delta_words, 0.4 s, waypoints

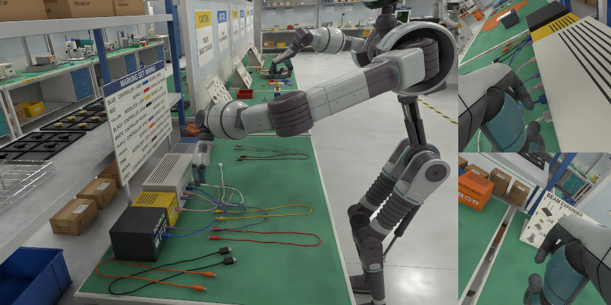R 275 365 1836, 0 100 0, -95 0 30, 10, tips 24 37 133, 26 80 135, 9 54 93. L -151 620 1123, -10 100 1, 0 -1 100, 11, tips 24 -37 133, 26 -82 135, 9 -54 93. Base. Camera 675, -2 40 92, 100 5 0

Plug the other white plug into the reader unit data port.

R right 1 tipaway 0 open 1t500499500i500500500m500500499 L right 67 up 35 away 16 tipnear 1 cw 8 tipright 5 close 1t500500500i500501501m500500501 B500500500
